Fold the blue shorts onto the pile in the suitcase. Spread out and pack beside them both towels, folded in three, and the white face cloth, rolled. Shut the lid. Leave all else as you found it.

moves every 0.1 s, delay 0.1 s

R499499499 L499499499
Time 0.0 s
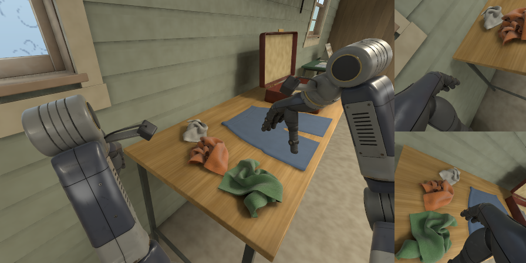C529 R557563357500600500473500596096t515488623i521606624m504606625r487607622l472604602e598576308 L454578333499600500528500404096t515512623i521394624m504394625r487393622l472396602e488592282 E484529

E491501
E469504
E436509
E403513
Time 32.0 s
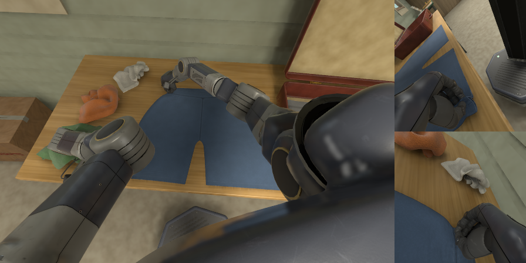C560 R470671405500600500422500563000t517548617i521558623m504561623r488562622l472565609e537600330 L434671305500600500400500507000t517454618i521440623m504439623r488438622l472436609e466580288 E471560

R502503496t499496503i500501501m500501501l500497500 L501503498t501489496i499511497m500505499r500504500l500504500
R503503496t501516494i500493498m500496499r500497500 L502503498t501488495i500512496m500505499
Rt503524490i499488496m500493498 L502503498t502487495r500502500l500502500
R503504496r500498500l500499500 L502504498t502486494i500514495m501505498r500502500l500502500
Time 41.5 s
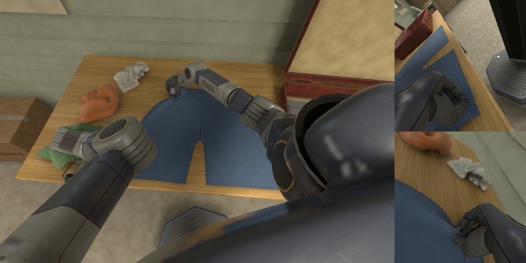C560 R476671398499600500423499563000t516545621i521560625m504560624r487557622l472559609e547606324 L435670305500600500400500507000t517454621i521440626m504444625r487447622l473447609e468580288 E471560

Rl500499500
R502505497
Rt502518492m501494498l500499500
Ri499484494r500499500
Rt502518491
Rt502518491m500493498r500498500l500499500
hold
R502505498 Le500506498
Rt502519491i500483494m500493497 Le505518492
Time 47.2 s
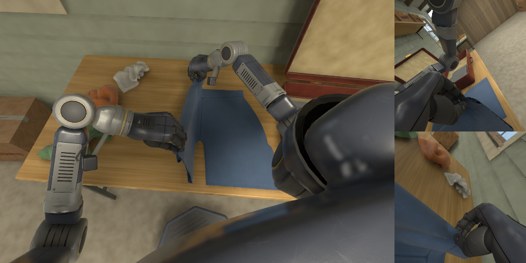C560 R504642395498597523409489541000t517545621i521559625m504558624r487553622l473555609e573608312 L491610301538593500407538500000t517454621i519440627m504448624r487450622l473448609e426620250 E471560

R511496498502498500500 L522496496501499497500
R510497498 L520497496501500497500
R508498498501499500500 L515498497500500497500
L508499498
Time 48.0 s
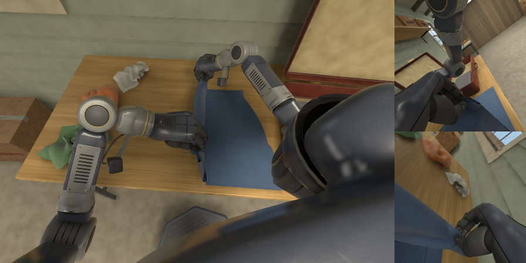C560 R509640394497597525408487538000t517545621i521559625m504558624r487553622l473555609e575609310 L501609300542591500409542499000t517454621i519440627m504448624r487450622l473448609e428621250 E471560

hold
hold
hold
hold
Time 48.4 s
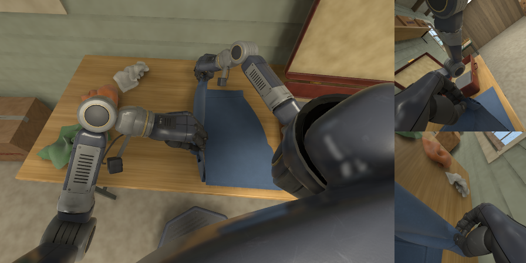C560 R509640394497597525408488538000t517545621i521559625m504558624r487553622l473555609e575609310 L501609300542591500409542499000t517454621i519440627m504448624r487450622l473448609e428621250 E471560

hold
hold
hold
hold
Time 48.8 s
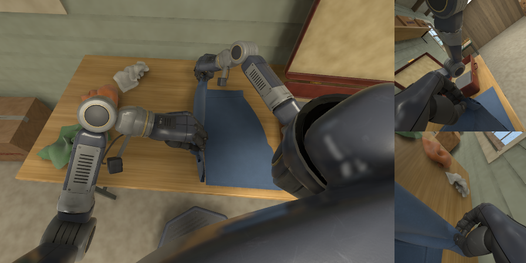C560 R509640394497597525408488538000t517545621i521559625m504558624r487553622l473555609e575609310 L501609300543591500409543499000t517454621i519440627m504448624r487450622l473448609e428621250 E471560

hold
hold
hold
hold
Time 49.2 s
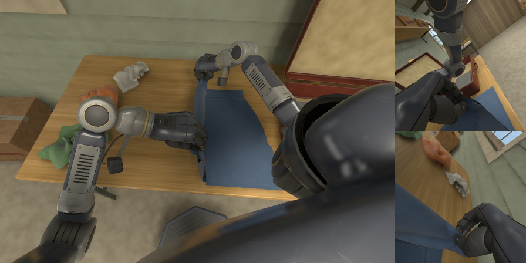C560 R509640394497597525408488538000t517545621i521559625m504558624r487553622l473555609e575609310 L501609300542591500409542499000t517454621i519440627m504448624r487450622l473448609e428621250 E471560

L501499498
R503499498501500500500 L506499498500500501500
R506499498501499500500 L512499498500500502500
R508499498501498500500 L516500497501500502500
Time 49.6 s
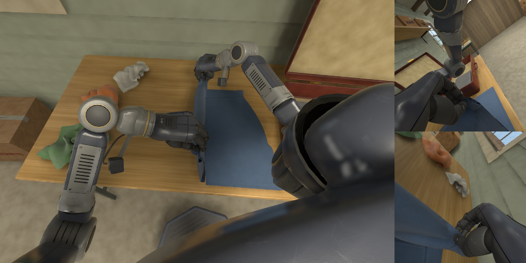C560 R510640394497597525408487538000t517545621i521559625m504558624r487553622l473555609e575609309 L503609300542591500409542499000t517454621i519440627m504448624r487450622l473448609e429620251 E471560

R509499498502498500500 L518501497501500502500
R509499498 L520501497500500502500
R510500498502499500500e506499497 L521503497500501502500
R510501497502498500500 L522505497500501502500
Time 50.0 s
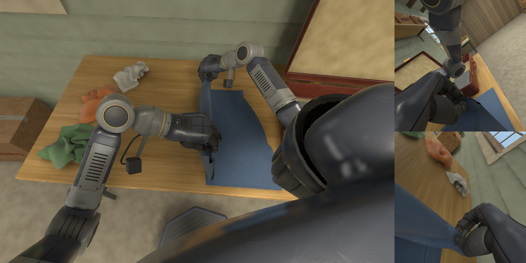C560 R514640394496596527407487535000t517545621i521559625m504557624r487553622l473555609e577610307 L512609299538592500408538500000t517454621i519440627m504448624r487450622l473448609e431619256 E471560

R511502497502498499500 L522507497500500503500
R511503498502498499500 L523508497501500503500
R511504498502498500500 L524510497501501503500
R512505497502498500500 L524511497500500503500
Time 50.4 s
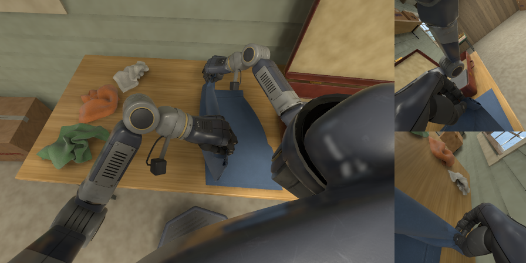C560 R518642394496595530406486532000t517545621i521559625m504557624r487553622l473555609e579610305 L520612299534594500406534501000t517454621i519440627m504448624r487450622l473448609e434618259 E471560

R512506497502498500500 L524512497500500503500
R511506498502497500500 L523514497501501503500
R511506498502497500500 L523516497501501504500
R511507498503498500500 L523517497501500504500
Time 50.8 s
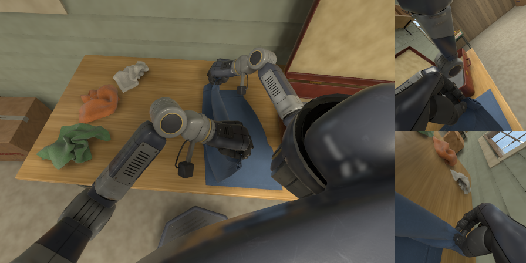C560 R523644393495594533405485528000t517545621i521559625m504557624r487553622l473555609e579612302 L531618298529596500404529502000t517454621i519440627m504448624r487450622l473448609e438616262 E471560

R511507497503498500500 L523517497500500503500
R511507497502497500500 L522516497500501503500
R510507498502497500500 L522517497501501504500
R511508498503498500500 L522518497501500504500
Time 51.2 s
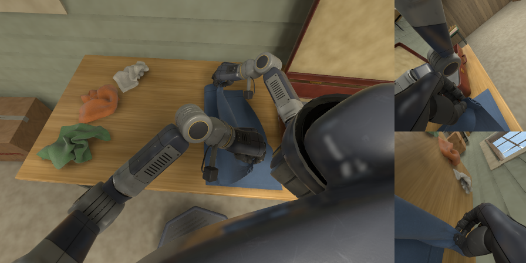C560 R529648393493593536404484523000t517545621i521559625m504557624r487553622l473555609e579613298 L542627297523597499403523503000t517454621i519440627m504448624r487450622l473448609e445614266 E471560

R511508497503498500500 L521518497500500503500
R510508498502497500500 L521518497500501503500
R510508498502497500500 L521518497501501504500
R510508498503498500500 L520518497501501504500
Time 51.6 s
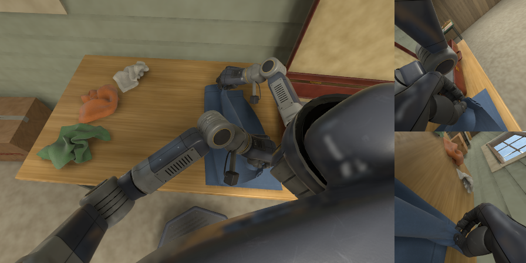C560 R533652392492592539403483520000t517545621i521559625m504557624r487553622l473555609e579614296 L550635297518598499402518504000t517454621i519440627m504448624r487450622l473448609e450613268 E471560

R510508497503498500500 L520519497500500503500e515492506
R508508497502497500500 L519519497500500503500
R508509498502498499500 L517520497501501503500
R507509498502498500500 L515520497501501503500
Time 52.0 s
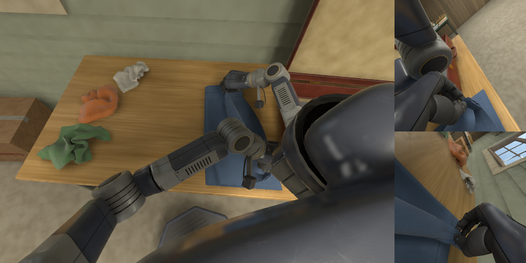C560 R537656392490590542403482515000t517545621i521559625m504557624r487553622l473555609e579616294 L559644296512599499401512505000t517454621i519440626m504448624r487450622l473448609e457610271 E471560

R507509498502498500500 L514520498500500503500
R506509498502498500500 L512520498500500503500
R505508499502498500500 L510519498501501503500
R503508499502498500500e502499501 L507518498501501502500
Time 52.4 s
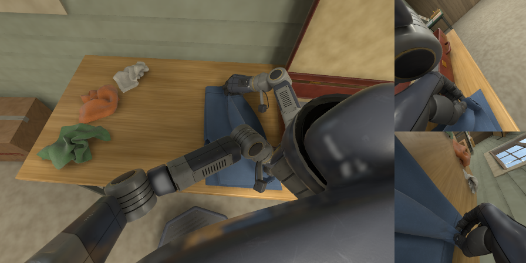C560 R540661392489589544402482512000t517545621i521559625m504557624r487553622l473555609e578616293 L565653296506600499400506506000t517454621i519440626m504448624r487450622l473448609e465608271 E471560

R502508498502498500500 L505518498500500502500
R503508498 L504517498500500502500
R501507498501499500500 L503515498501500502500
R500506498502499500500 L502514498501500502500
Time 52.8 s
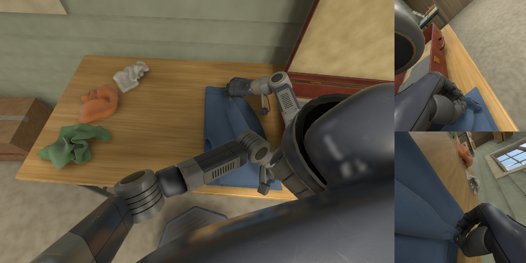C560 R542664392488588546402482509000t517545621i521559625m504557624r487553622l473555609e578616293 L567661295502600499400502507000t517454621i519440626m504448624r487450622l473448609e469607270 E471560

R500505498 L501513498
R500503499501499500500 L500507499500500501500
L499502499
hold
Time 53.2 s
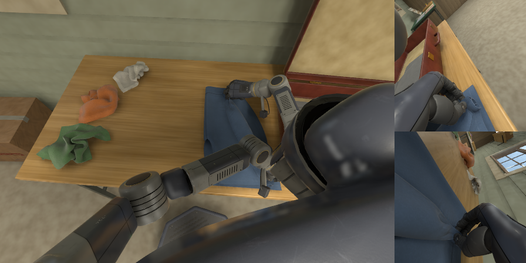C560 R542667392487587547402481507000t517545621i521559625m504557624r487553622l473555609e577617294 L568666296500600500400500507000t517454621i519440626m504448624r487450622l473448609e472606270 E471560

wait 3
Rt501515493i499485495m500495498 Lt501482492i501519493m501504498
Rt500512495i499487496 L500500498t500492497i501513495m500501499r500497500l500497500
R500500499t500510496i499488496m500496499 L500501498t498506502i501505498m500495501r500493500l500494500
Rt499503499i499493498m500498500r500503500l499502500 L500501499t497511503i501502499m500494501r500493500l500494500
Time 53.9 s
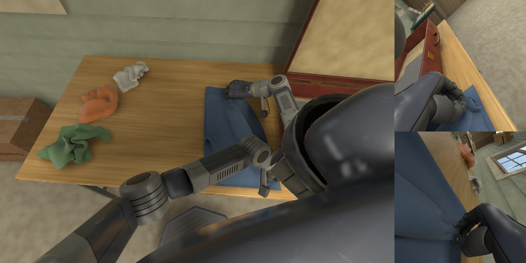C560 R542667392487587547402481507000t517545622i521559626m504557625r487553622l473555609e577617294 L568667295500600500400500507000t518454622i520440627m504447624r487450622l473448609e472607270 E471560

R501499498t499492501i500500499m500503500r500507500l500506500 L501501499t497514503i501499499m500492502r500493499l500494500
R502499498t498488502i500502499m500504500r500507499 L502500499t498512502m500495501r500494500l500493500
R502500499t499485502i500507500m500507500r500508499l500507500 L502500499t499507500i500495500m500495500r500493500l500492500
R502500499t499490502r500506500l500507500 L502499499t500503500
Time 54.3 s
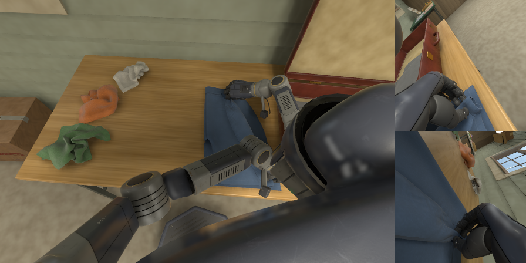C560 R542667392487587547402481507006t516538623i521558625m504559625r487559622l473560609e577617293 L569667295500600500400500507012t515467625i521440625m504440626r487441621l473440609e473606269 E471560

R503499498t500494500i500506500m500505500r500506500l500507500 L503499498t501502500i500496500m500496500r500495500l500495500
R504499498t500498500i500503500 L504500498t501502500
R507499498t500499500m500502500r500503500l500503500 L506500498i500498500m500498500
R511498498t500499500l500501500 L509499498
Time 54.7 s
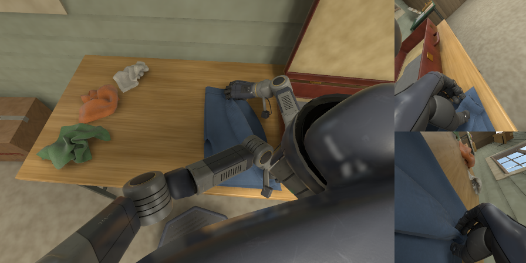C560 R544667391487587547402481507023t515528624i521566625m504566625r487566621l473568609e577617293 L570667295500600500400500507021t515471625i521436625m504435625r487434622l473432609e474606269 E471560

R515498498l500501500 L513498498i500499500m500499500
R517498498 L515498497
R518497498t500499500i500501500m500501500r500501500l500501500 L513498497t500501500i500499500m500499500r500499500l500499500
R516497497 L509497498m500499500
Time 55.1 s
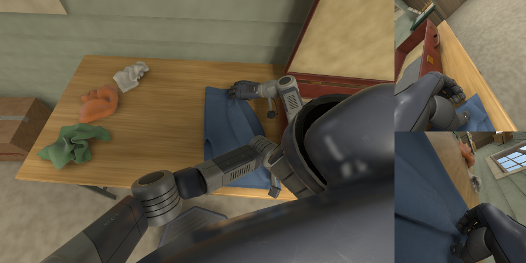C560 R550667391487587547402481507025t515527624i521567625m504567625r487567621l473569609e579616293 L575667295500600500400500507023t515472625i521434625m504434625r487434622l473432609e480603269 E471560

R513492497t500497500i500502500m500503500r500502500l500502500 L504492499t500503500i500497500m500497500r500497500l499495500
R510485496i500502500r500502500l500502500 L500484500
R508478495t500497500i500503500m500503500r500503500l500503500e510495496 L497477500t500504500i500496500m500496500r500496500l499494500
R507474493 L496473500l498495500
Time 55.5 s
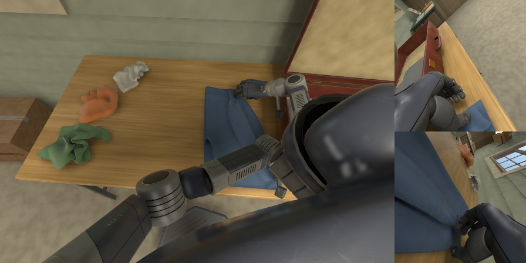C560 R556664390487587547402481507030t515524624i521569625m504569625r487569621l473571609e581615292 L578664294500600500400500507028t515474625i521432625m504431625r487431622l473429609e482601269 E471560

R506474493499501500500t500497500i500503500m500503500r500503500l500503500 L495474499500499500500t500504500i500497500m500497500r500497500l499495500
R506477493497502500500 L495478499500497499500l500499500e490497508
R507479493496503501500t500497500i500503500m500503500r500503500l500503500 L493482499500495499500t500503500i500497500m500498500r500498500
R507480494495504502500 L489484500500493498500m500498500r500498500
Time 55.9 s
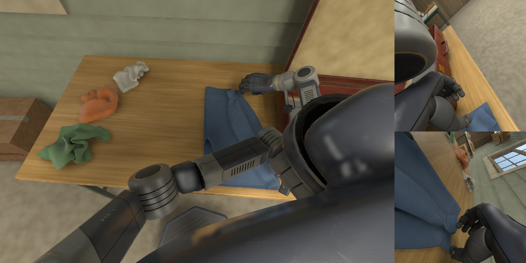C560 R559653388488588546402482509036t515522624i521572625m504572625r487573621l473574609e585613290 L576653295501600500400501505035t515478625i521428625m504428625r487427622l472423609e477600272 E471560

R507480494495505502500t500498500i500502500m500502500r500502500l500502500 L486485500500492498500t500502500i500498500m500498500r500498500l500499500
R507480493495506501500 L483484502501491498500m500498500
R506481493495506501500t500498500i500502500m500502500r500502500l500502500 L481485502501491498500t500502500i500498500m500498500r500498500l500498500
R506482494494505502500 L478486503500492499500t500502500
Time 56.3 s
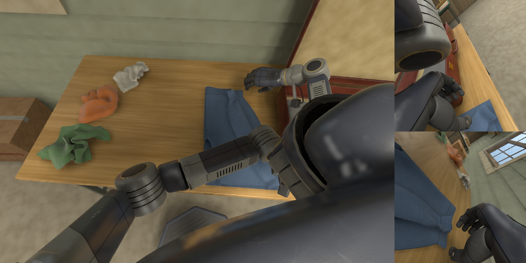C560 R563645385489591540404480518040t515519624i521575625m504575625r487575621l472577609e587612288 L571646296504600501400504493040t515480625i521426625m504426626r487425622l472423609e469604274 E471560

R507482494494505502500t501497500i500502500m500502500r500502500l500502500e510491500 L475486504500492499500t500503500i500498500m500498500r500498500l500498500
R507482493495505501500l500502500 L472487504501492498500r500498500
R506483493495505501500t500498500i500502500m500502500r500502500l500502500 L470487504501492498500t500502500i500498500m500498500r500498500l500498500
R506483493495505502500l500502500 L468488505500492499500r500498500
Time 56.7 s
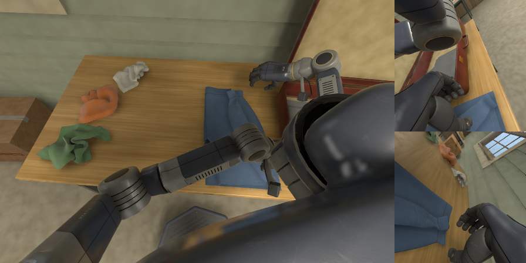C560 R566638382489594533406480527045t515517624i521577625m504577625r487577621l472579609e591609287 L560640298507600503402507480045t515483625i522424625m504423626r487423622l473421609e458608272 E471560

R505484493495504502500t500498500i500502500m500502500r500502500l500502500 L466489506500493499500t500502500i499498500m500498500r500498500l500498500
R505486493495504501500 L465490506501493499500
R505487494495505501500t500498500i500502500m500502500r500502500l500502500 L464491506501493499500t500502500i500498500m500498500r500498500l500498500
R505487494496505502500 L463492506500493499500
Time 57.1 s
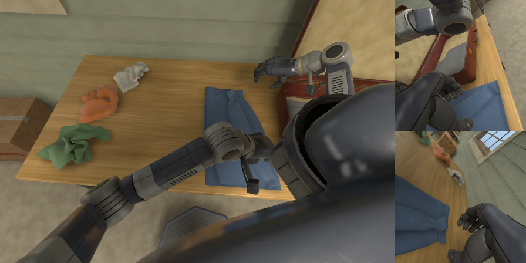C560 R568631380489596526408480535049t515515624i521579625m504579625r487579621l472581609e593607287 L546635301509599505405510469049t514485625i521422625m504421626r487421622l473419609e448614267 E471560

R505487493496504502500t500498500i500502500m500502500r500502500l500502500 L462492506500493499500t501502500i500498500m500498500r500498500l500498500
R505488493496504501500 L462493506501493499500e479508484
R504489494496504501500t500498500i500502500r500502500l500501500 L462494507501494499500t500502500i500498500m500498500r500498500l500498500
R504490494496504501500 L462495507500494499500
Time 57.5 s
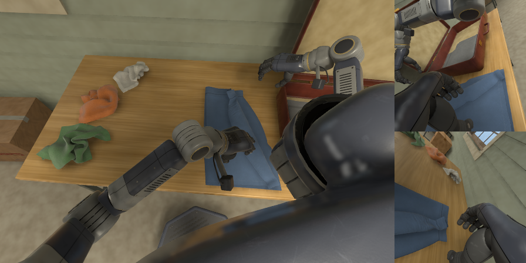C560 R571626377489597520412481543053t515513624i521581625m504581625r487581621l472584609e595605287 L528632305511599507410513458053t515487625i521419625m504419626r487419622l473416609e436619258 E471560

R504491494496503501500t500498500m500502500r500502500l500501500 L463496506500494499500t500502500i500498500l500499500
R504492494496503501500i500501500 L464497506500495499500m500499500r500499500
R503492495497503501500t500498500i500501500l500502500 L465497506500495499500m500499500r500499500l500499500
R503493495497503501500i500501500 L467497506500495499500t500501500i500499500
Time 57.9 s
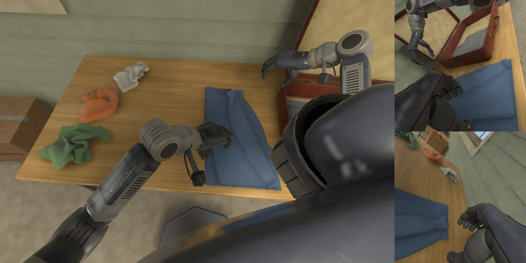C560 R573623375488598515414482548056t515511624i521582625m504583625r487583621l472585609e597603286 L514630308513599508414515451056t515489625i521418625m504418626r487417622l473415609e433622251 E471560

R502494495497503501500i500501500m500501500r500501500e505495498 L468498505500496499500t500501500i500499500m500499500r500499500l500499500
R502494495497503501500i500501500 L470499504501496500500
R502495495498502500500t500499500i500501500r500501500 L472499504501496500500t500501500i500499500m500499500r500499500l500499500
R502495495498502500500i500501500e498502501 L474499504500497500500
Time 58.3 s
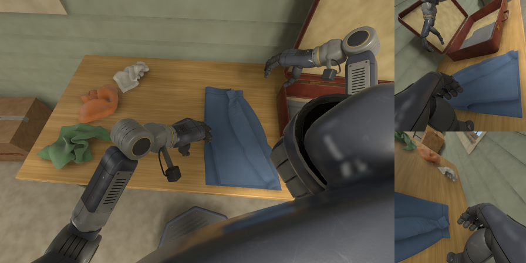C560 R574620373487599511417483553058t515510624i521583625m504584625r487584621l472586609e598602286 L500629311514599510418517445058t515490625i521417625m504417626r487416622l473414609e430624243 E471560

R501496497498502501500 L481500503500498500500
L491500501
R500499498500500500500
R500499498
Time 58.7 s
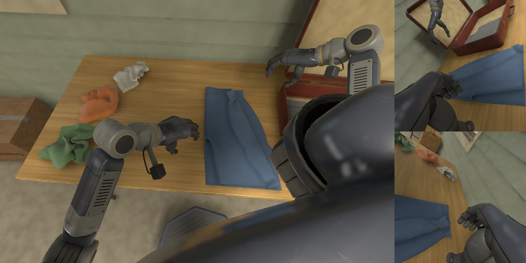C560 R575619372487599509418484556059t515510624i521584625m504584625r487584621l472586609e598602286 L492629313514598510420518443059t515490625i521416625m504416625r487416622l473413609e430625240 E471560

hold
R498500499
R496500499 L498499498500499500500 B500499499
R494499499500499500500 L496499497 B500498497
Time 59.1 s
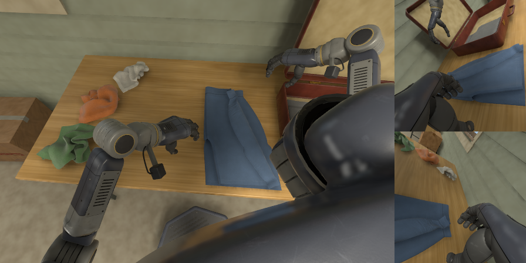C560 R574619372487599509418484555059t515510624i521584625m504584625r487584621l472586609e598602286 L492629313514599510420517443059t515490625i521416625m504416625r487416622l473413609e429625240 E471560

R493499500 L494499497500499500500 B500497494
R490499501500498500500 L493500496500499500500 B500497493
R487499500 L491500495500498500500 B500496491
R484499500500498500500 L489500494500498500500 B500495490
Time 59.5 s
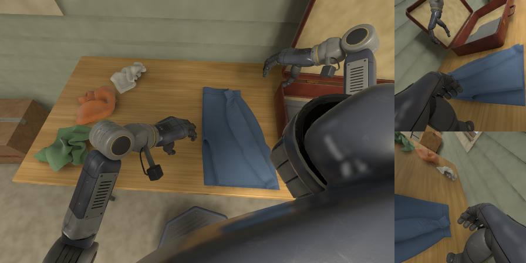C560 R571619373487599509417484554059t515509624i521584625m504584625r487584621l472586609e597602287 L490629312514599510421517441059t515490625i521416625m504416625r487416622l473413609e430626238 E471560

R483499500501498500500 L487499494500498500500 B501494488
R481499501501497500500 L486499494500497500500 B501493487
R478499502500497500500 L484500493500497500500 B500492485
R476499501500497500500 L484500492500497500500 B500491484
